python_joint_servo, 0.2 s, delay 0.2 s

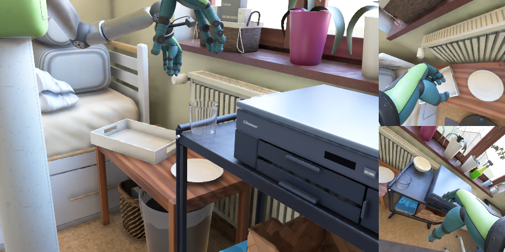R joints 32 108 -43 139 66 -43 46, 377 -359 1035, 0 0 -100, 99 12 0, 96, tips 15 -12 123, 21 106 124, 4 106 125, -13 107 122, -28 104 102. L joints 30 32 -35 104 17 -106 83, 520 247 862, -12 -16 -98, -62 -76 20, 27, tips 15 -25 125, 21 -67 126, 4 -67 125, -12 -68 122, -27 -70 109. Camera 165 -1038 1130, 29 89 -34, 95 -31 1
right.servo_j([0.560, 1.878, -0.745, 2.423, 1.154, -0.754, 0.797])
right.gripper.move(0.096)
right.move_thumb(0.015, -0.012, 0.123)
right.move_index(0.021, 0.106, 0.124)
right.move_middle(0.004, 0.106, 0.125)
right.move_ring(-0.013, 0.107, 0.122)
right.move_little(-0.028, 0.104, 0.102)
left.servo_j([0.515, 0.553, -0.617, 1.816, 0.299, -1.858, 1.444])
left.gripper.move(0.027)
left.move_thumb(0.015, -0.025, 0.125)
left.move_index(0.021, -0.067, 0.126)
left.move_middle(0.004, -0.067, 0.125)
left.move_ring(-0.012, -0.068, 0.122)
left.move_little(-0.027, -0.070, 0.109)

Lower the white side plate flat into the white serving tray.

right.servo_j([0.577, 2.000, -0.825, 2.420, 1.219, -0.621, 0.724])
left.servo_j([0.457, 0.460, -0.579, 1.689, 0.258, -1.868, 1.671])
left.gripper.move(0.025)
left.move_thumb(0.015, -0.026, 0.125)
left.move_index(0.021, -0.067, 0.125)
left.move_middle(0.004, -0.066, 0.125)
left.move_ring(-0.013, -0.068, 0.122)
left.move_little(-0.027, -0.069, 0.109)
